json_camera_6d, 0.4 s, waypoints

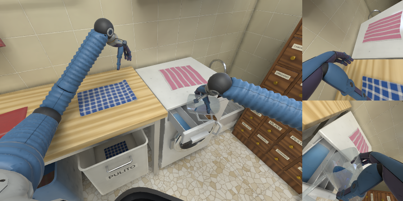R 287 23 753, 26 70 67, -19 -64 74, 96, tips 15 -11 142, 23 99 142, 6 100 142, -10 100 137. L -165 -226 833, 1 76 65, -34 62 -71, 116, tips 15 27 139, 23 -111 142, 6 -111 142, -11 -111 137. Camera 580, -1 -75 -66
{"right": {"position": [0.287, 0.023, 0.753], "rotation": [-0.947, 0.321, 0.029, -0.195, -0.641, 0.742], "gripper": 0.096, "thumb": [0.015, -0.011, 0.142], "index": [0.023, 0.099, 0.142], "middle": [0.006, 0.100, 0.142], "ring": [-0.010, 0.100, 0.137]}, "left": {"position": [-0.165, -0.226, 0.833], "rotation": [0.941, 0.213, -0.262, -0.338, 0.619, -0.709], "gripper": 0.116, "thumb": [0.015, 0.027, 0.139], "index": [0.023, -0.111, 0.142], "middle": [0.006, -0.111, 0.142], "ring": [-0.011, -0.111, 0.137]}}

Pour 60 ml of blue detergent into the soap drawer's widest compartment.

{"right": {"position": [0.287, 0.023, 0.753], "rotation": [-0.946, 0.322, 0.028, -0.196, -0.641, 0.742], "gripper": 0.081, "thumb": [0.016, 0.022, 0.143], "index": [0.022, 0.077, 0.141], "middle": [0.006, 0.087, 0.141], "ring": [-0.010, 0.094, 0.137]}, "left": {"position": [-0.164, -0.226, 0.833], "rotation": [0.941, 0.214, -0.261, -0.337, 0.619, -0.709], "gripper": 0.116, "thumb": [0.015, 0.027, 0.139], "index": [0.023, -0.111, 0.142], "middle": [0.006, -0.111, 0.142], "ring": [-0.011, -0.111, 0.137]}}
